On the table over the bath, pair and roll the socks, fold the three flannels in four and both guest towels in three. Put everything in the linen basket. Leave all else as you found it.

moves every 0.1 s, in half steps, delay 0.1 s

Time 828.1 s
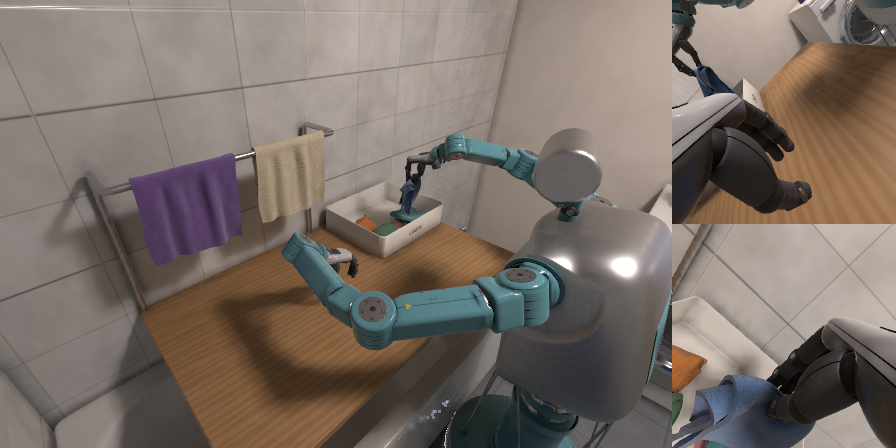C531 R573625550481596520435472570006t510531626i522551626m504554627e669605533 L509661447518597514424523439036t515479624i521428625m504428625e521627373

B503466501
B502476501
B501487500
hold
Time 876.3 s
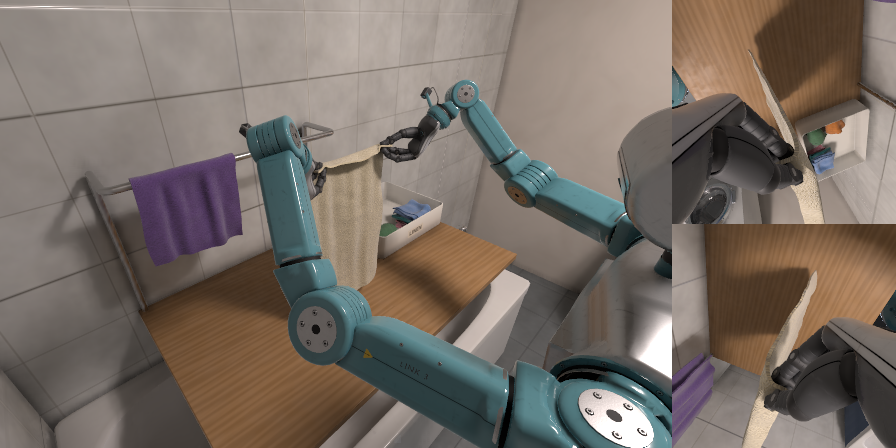C531 R529565458403508475507600502000t514536625i522549625m505548626e619583439 L487565420534508594502400507000t514462625i521450626m504451626e498583329

R474500528500504500500 L476500530501496501500
R474500528 L476500530
R476502527500504500500 L474500528
R476502527499504501500 L476500527501496499500
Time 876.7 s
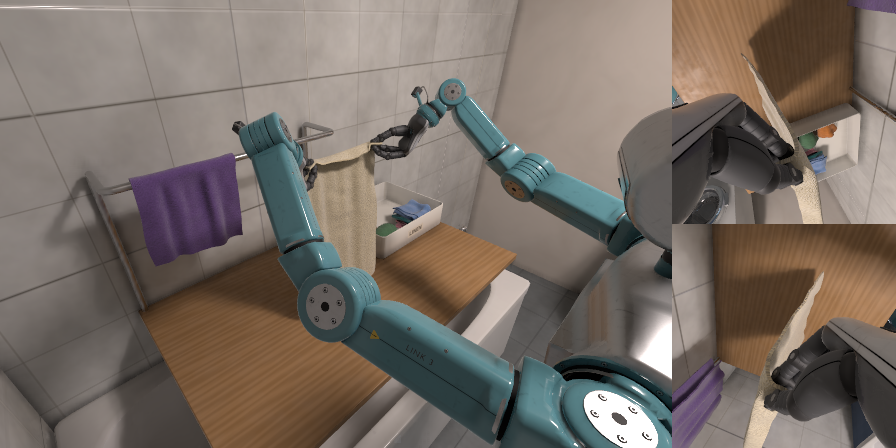C531 R524565464403508477507600502000t514536625i522549625m505548626e615577436 L482565427533508594503400507000t514462625i521450626m504451626e502576334

R476500524 L477500526
R479500521 L482502522
R485500516501504501500 L485500516
R491500511 L491500511
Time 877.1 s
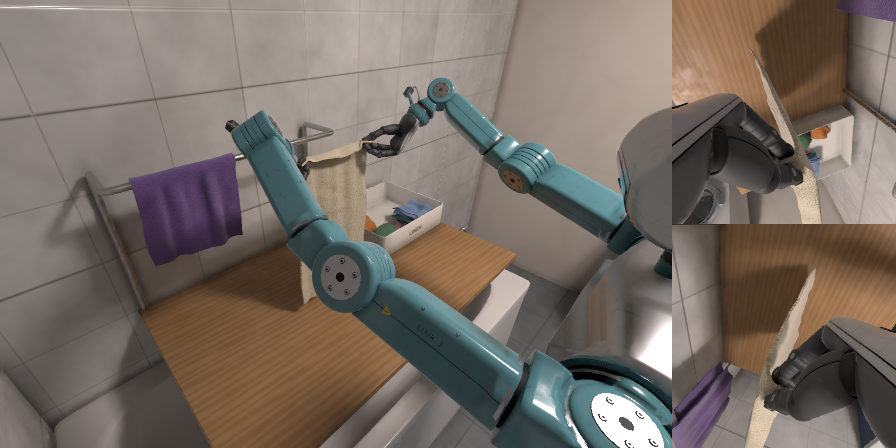C531 R519566469403507478507600501000t514536625i522549625m505548626e610569432 L478566431532507595502400506000t514462625i521450626m504451626e507568338

R495498507500502500500 L495500507
L497500503499498501500
hold
R500500500 L500500500500498500500
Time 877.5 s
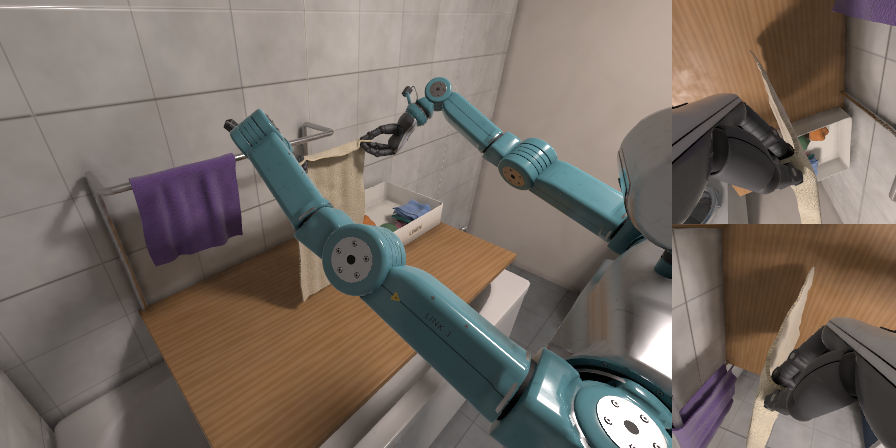C531 R519565469402507479507600501000t514536625i522549625m505548626e609567430 L477566432531507595502400507000t514462625i521450626m504451626e509565339

hold
L499500499
hold
hold
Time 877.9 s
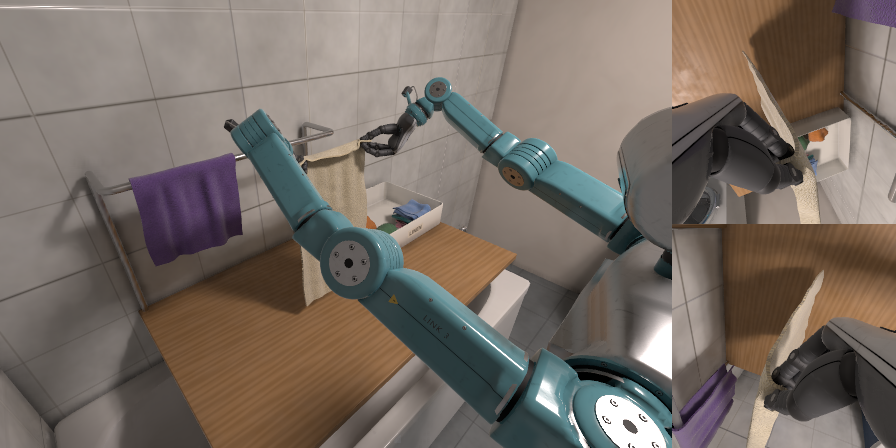C531 R519565469402507479507600501000t514536625i522549625m505548626e609567430 L477566432531507595502400507000t514462625i521450626m504451626e508566339

hold
hold
L500498500
R500500500
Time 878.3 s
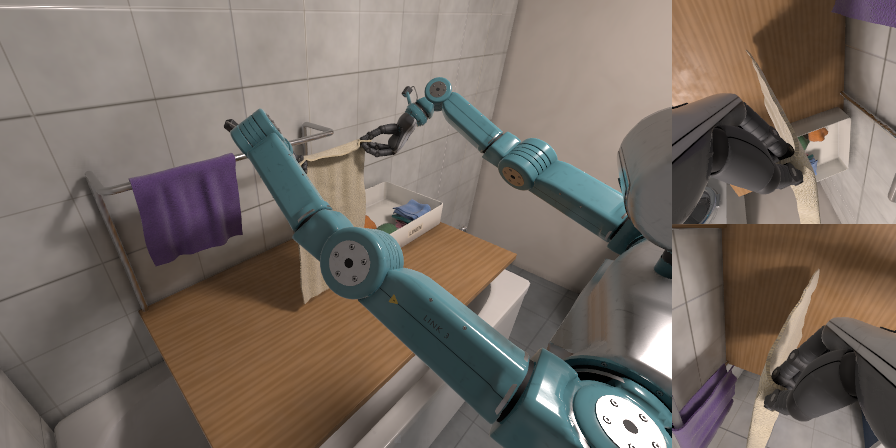C531 R519566469402507479507600501000t514536625i522549625m505548626e609567430 L477565432531507595502400507000t514462625i521450626m504451626e508566339

hold
hold
hold
hold
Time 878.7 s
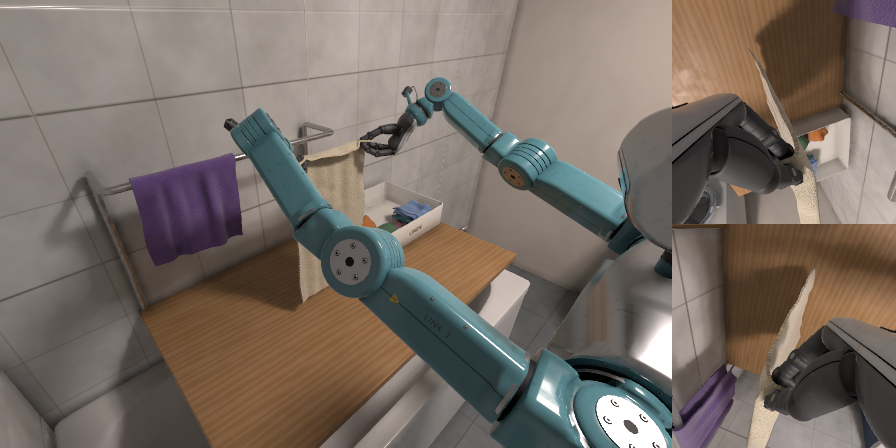C531 R519566470402507479507600501000t514536625i522549625m505548626e609567430 L477565432531507595502400507000t514462625i521450626m504451626e509565339

R503508497501500499500 L502508496
R506516495500500497500 L505518493497500500500
R510526491500500494500 L508526491496500501500
R514530485500500494500 L512528487494500503500
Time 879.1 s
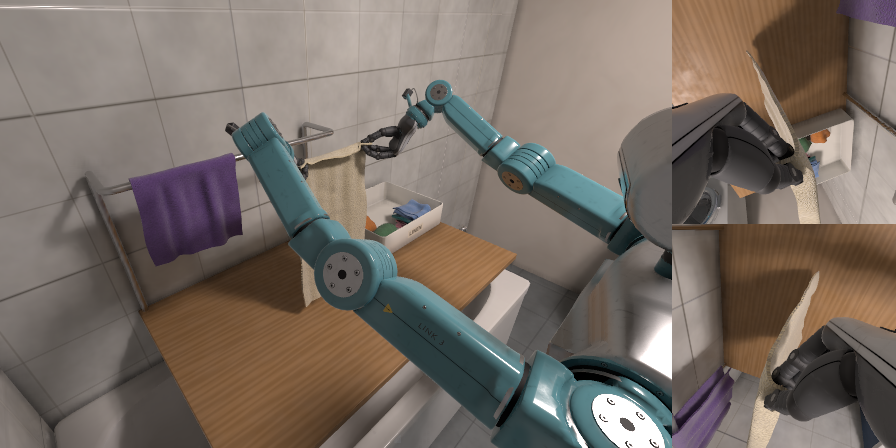C531 R520569468403509479509600502000t514536625i522549625m505548626e611573433 L478569431530509595503400508000t514462625i521450626m504451626e505572337

R517532483502498496500 L518532481494502503500
R518532478502498496500 L520532477496502501500
R521530476500498494500 L521530476496502501500
R524528476500496494500 L523526474493504501500
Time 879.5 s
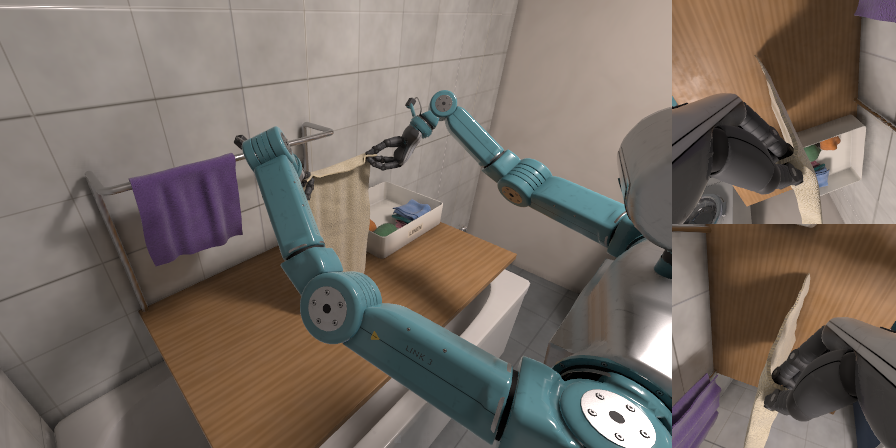C531 R524576464403513479513599503000t514536625i522549625m505548626e616584437 L482576426531513594504401512000t514462625i521450626m504451626e500584333

R525524475502496493500 L524524476493504501500
R524524473502498493500e528528513 L524524473496504501500e484530474
R524526473500498494500 L524524473496502501500
R524524473500496494500 L524524473494502503500
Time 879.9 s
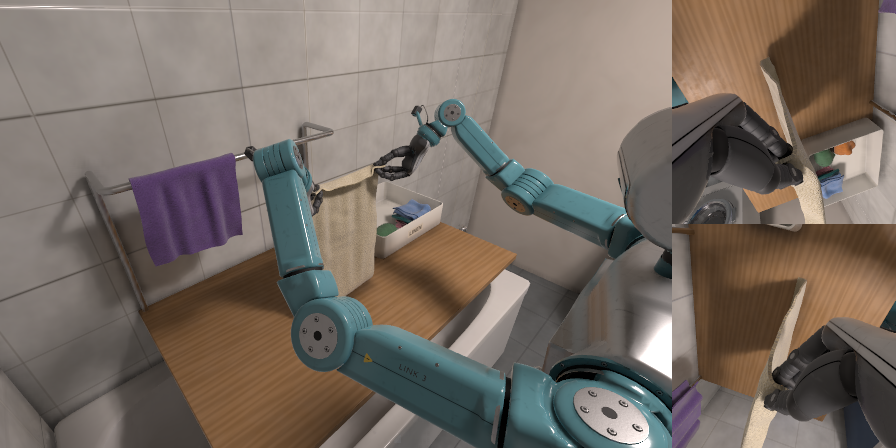C531 R529581458404518478517598504000t514536625i522549625m505548626e621591440 L487581421532517593506401516000t514462625i521450626m504451626e497590328

R523524474500496494500 L524524476494504503500
R523526474500498494500 L523526474493504501500
R523526474500498494500 L523528474
R524526476502496493500 L523526474496502501500
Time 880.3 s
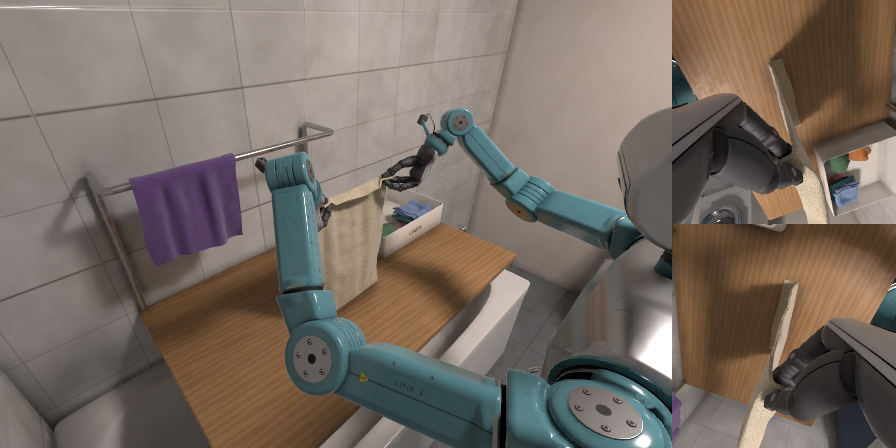C531 R534587452405521477521598505000t514536625i522549625m505548626e626596441 L493587415533521592507402520000t514462625i521450626m504451626e495596323

R523526474502496493500 L521526476494502503500
R521528476500498494500 L521526476494504503500
R523528477502498496500 L524528476494504503500
R521528476502496493500 L523528474493502501500
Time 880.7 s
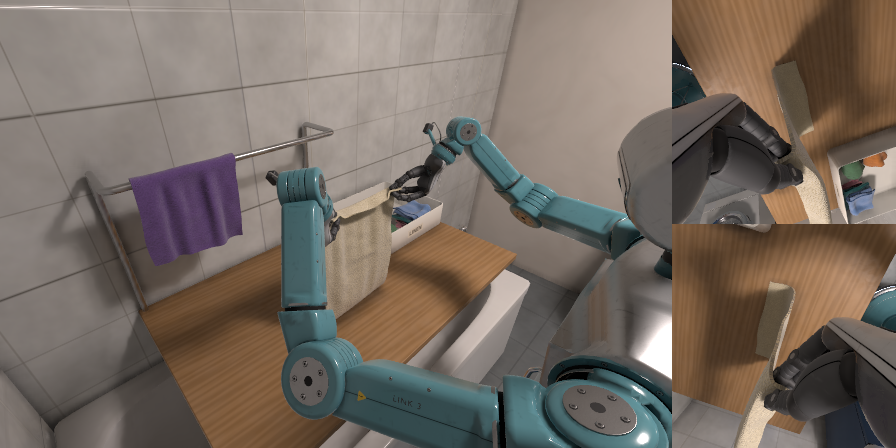C531 R539593447407526475525597507000t514536625i522549625m505548626e630601442 L497593410534526590510403524000t514462625i521450626m504451626e494601319

R521526476502496493500 L523528477493502501500
R521528476500498494500 L523526477494504503500
R524528476500498494500 L521528476494504503500
R523526477502496493500 L521528476494502503500
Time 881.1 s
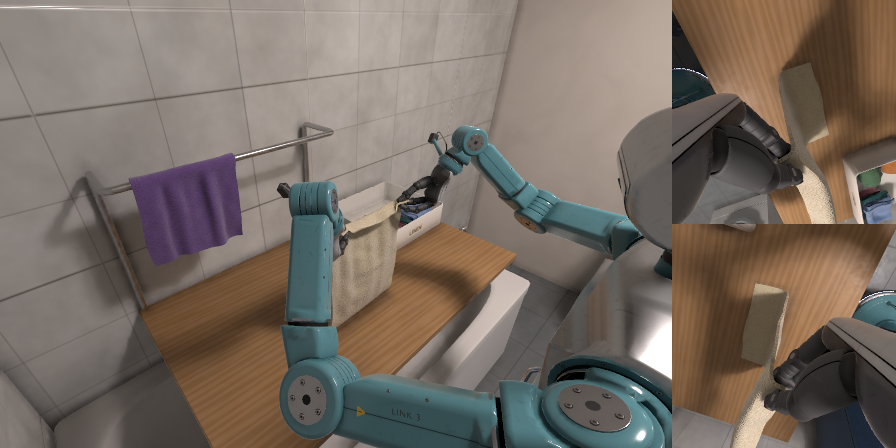C531 R544599442408530474529595508000t514536625i522549625m505548626e634605442 L502599404536530588512405528000t514462625i521450626m504451626e494606315

R518526478 L520526480496502501500
R515522481502498496500 L517522483496502501500
R514516485 L512516487496502501500
R509510489500498497500 L509512489
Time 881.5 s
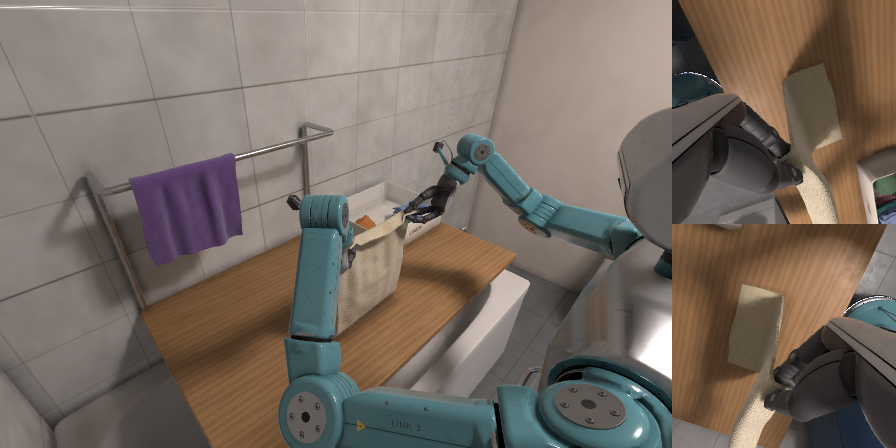C531 R547604438410533473532594510000t514536625i522549625m505548626e637608442 L506604400536533587513406531000t514462625i521450626m504451626e494609312

R504506496
hold
R500500500
hold
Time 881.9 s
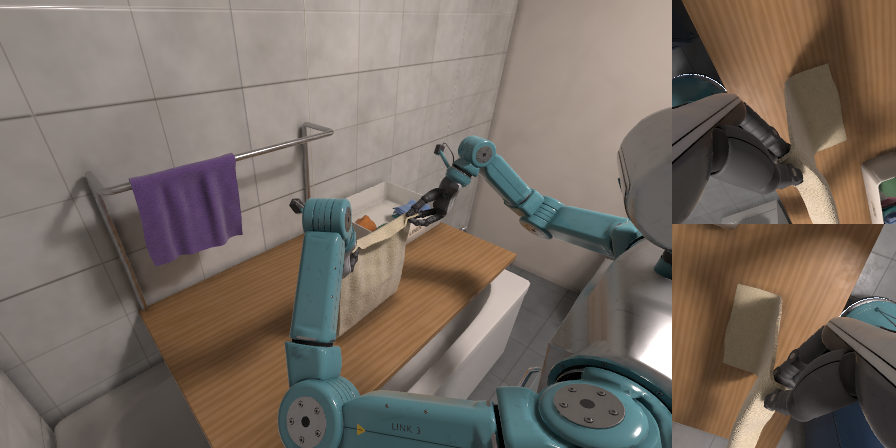C531 R548605437410534472532594510000t514536625i522549625m505548626e638609442 L506604400536534587513406531000t514462625i521450626m504451626e494609311

hold
hold
hold
hold
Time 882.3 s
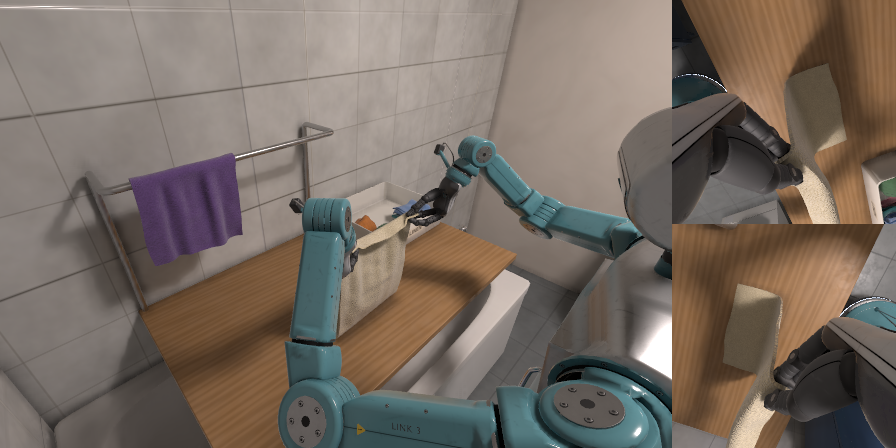C531 R548605437410534472532594510000t514536625i522549625m505548626e638609442 L506604400536534587513406531000t514462625i521450626m504451626e494609312

hold
hold
hold
hold
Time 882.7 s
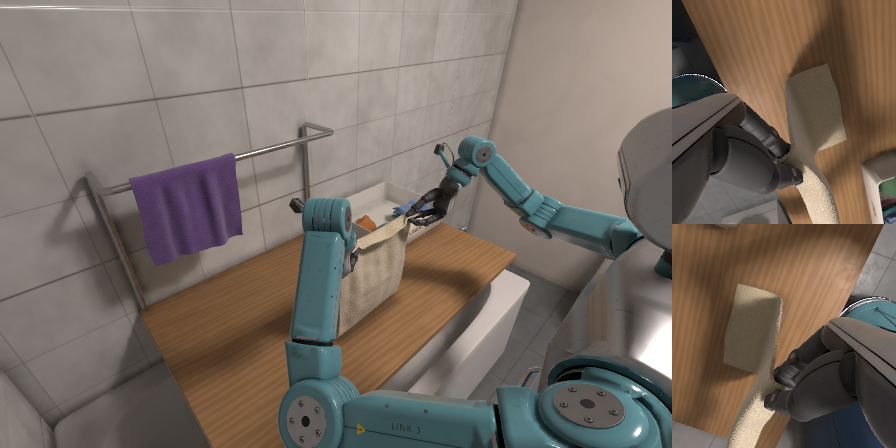C531 R548604437410534472532594510000t514536625i522549625m505548626e638609442 L506604400536534587513406531000t514462625i521450626m504451626e494609312

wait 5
R499508501501500499500 L500508503497500500500
R497518505500500497500 L497516505
R494526511500500497500 L492524509497502503500
R489528515502500496500 L489528515497502503500
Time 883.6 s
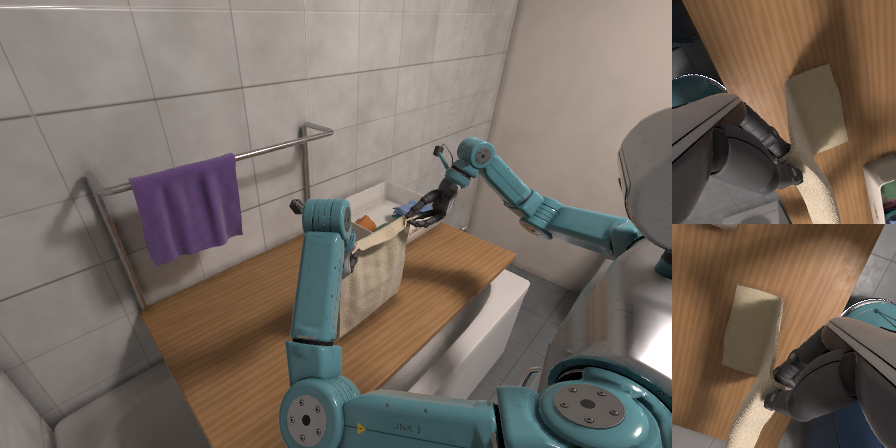C531 R547607438411535472534594510000t514536625i522549625m505548626e638610441 L506607401536535586513406532000t514462625i521450626m504451626e494610312

R482526519502500496500 L485528519496500501500
R477524523502498496500 L480526523496500501500
R477524526503498495500 L477524526494502503500
R477522526503500495500 L477524526
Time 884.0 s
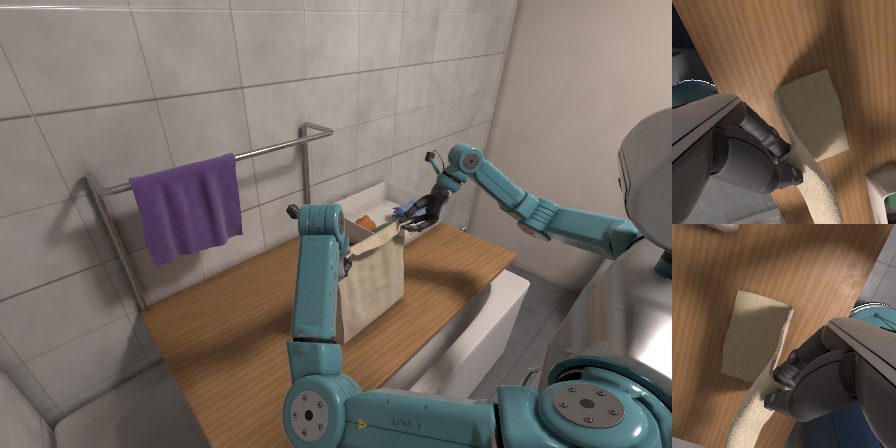C531 R543613442412538472536592512000t514536625i522549625m505548626e634610441 L502613405537538585515408535000t514462625i521450626m504451626e495610315

R477524523502500496500 L477522523497500503500
R477524523502500496500 L477524523494500503500
R479526524502500496500 L479526524494500503500
R480526523502500496500 L480526523
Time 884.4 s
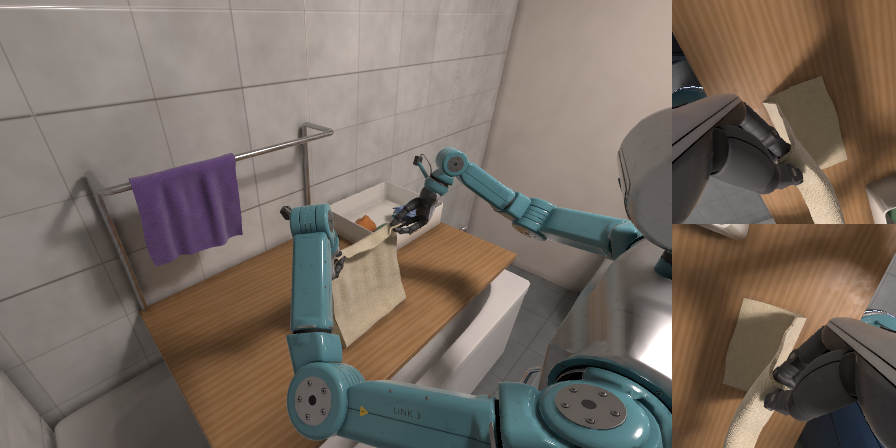C531 R539618447414542472540591513000t514536625i522549625m505548626e630609440 L498618410537542583517409539000t514462625i521450626m504451626e497609319

R480526523502500496500 L479526521497500503500
R479526521503502495500 L479526521496500504500
R480524520502502496500 L482524522494498503500
R483520517502500496500 L486522518496498501500
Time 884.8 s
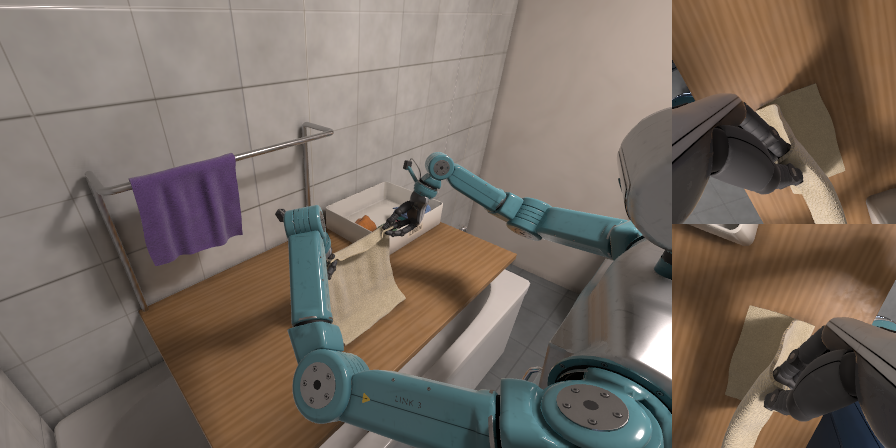C531 R534624452415545472543589514000t514536625i522549625m505548626e625608438 L493624415537545581519411541000t514462625i521450626m504451626e498608324

R489516512 L488516513
R493512507 L491510508499500501500
R496506504 L496504504
hold
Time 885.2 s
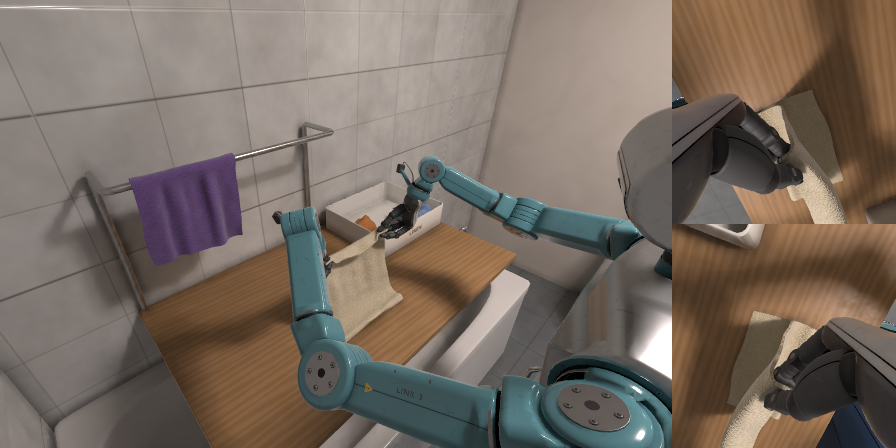C531 R532627455416547472544589514000t514536625i522549625m505548626e623608438 L491627418536547581519412543000t514462625i521450626m504451626e499607326

hold
hold
hold
hold
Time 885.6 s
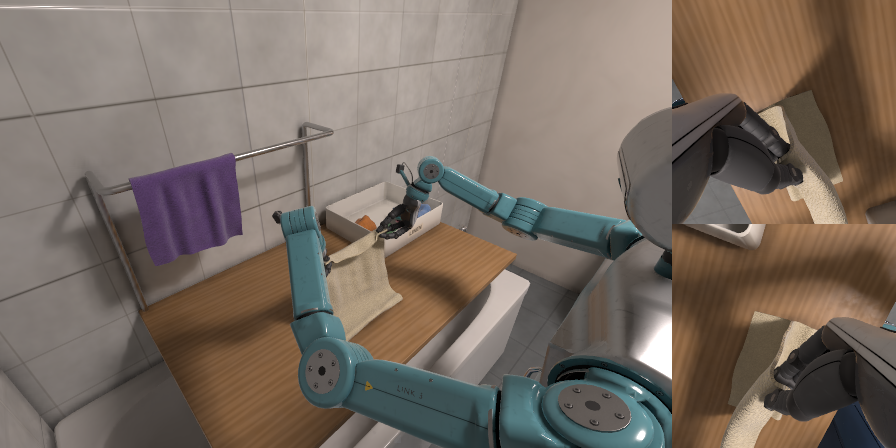C531 R532627455416546472544589514000t514536625i522549625m505548626e623607438 L491627418536547581519412543000t514462625i521450626m504451626e499607326

hold
hold
hold
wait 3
R497506505501502499500 L496506504500498500500
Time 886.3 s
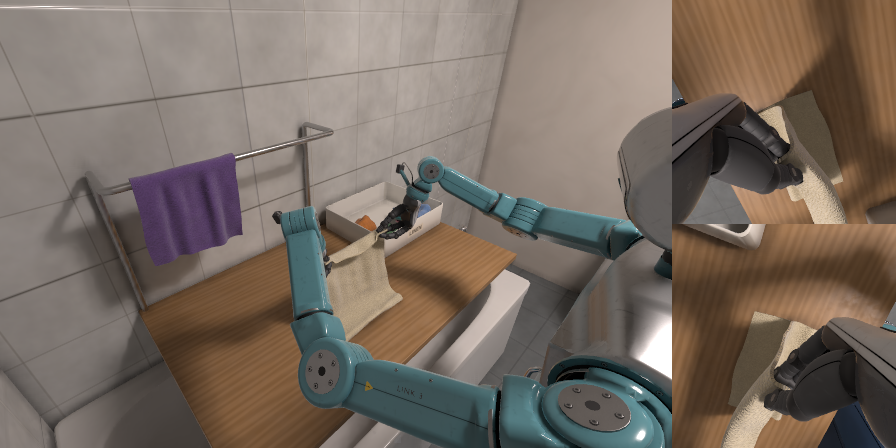C531 R532627455416546472544589514000t514536625i522549625m505548626e623607438 L491627418536547581519412543000t514462625i521450626m504451626e499607326

R491514511501504499500 L491514511500496500500
R485520516499506499500 L486520515499494501500
R482524519499508499500 L482524519499492501500
R482526522501508499500 L480526523499492501500
